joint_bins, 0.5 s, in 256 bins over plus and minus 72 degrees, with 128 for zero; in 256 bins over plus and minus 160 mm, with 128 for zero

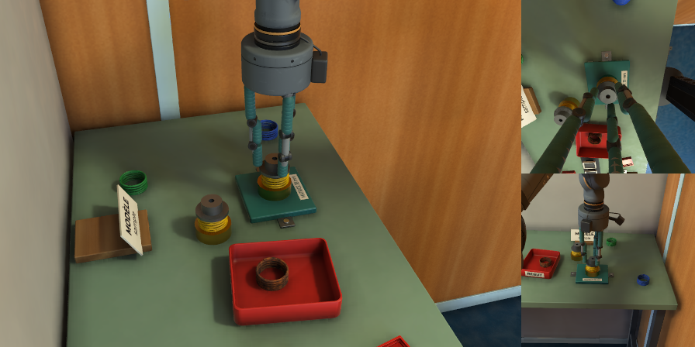R joints 50 -26 57 83 -12 47 -165, 561 -296 78, 0 0 -100, -77 -64 0, 40. Torso joints 883. Camera 761 395 580, -20 -78 -59, -97 25 0

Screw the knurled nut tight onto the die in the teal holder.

125 133 127 129 128 127 165 42 128
